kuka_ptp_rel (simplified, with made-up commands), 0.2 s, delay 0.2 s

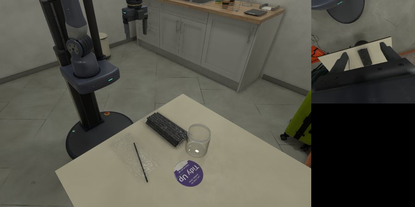R joints -29 7 85 0 88 29, 367 173 394, 0 0 -100, 0 100 0, 90. Torso joints 492. Camera 1105 -368 718, -57 51 -64, 67 74 -1

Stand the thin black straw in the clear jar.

PTP_REL {A1 4.86, A2 3.69, A3 -0.88, A4 -0.87, A5 -3.62, A6 -3.17}
GRIP(32.4)
